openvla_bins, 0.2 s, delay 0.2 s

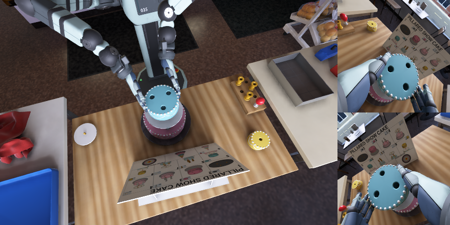R -60 -89 628, 95 10 30, -18 95 25, 25, tips 46 87 63, 23 121 81, 4 129 85, -15 121 83. L -33 -96 626, -58 81 9, -77 -51 -38, 25, tips 46 -87 63, 23 -120 81, 4 -129 85, -15 -122 82. Base. Camera 799, -5 -40 -91

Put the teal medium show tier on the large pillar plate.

120 134 129 127 126 138 20 128 128 128 128 127 129 128 128 128 128 128 128 137 127 130 132 132 119 20 128 128 128 128 128 127 128 128 128 128 128 128 128 128 128
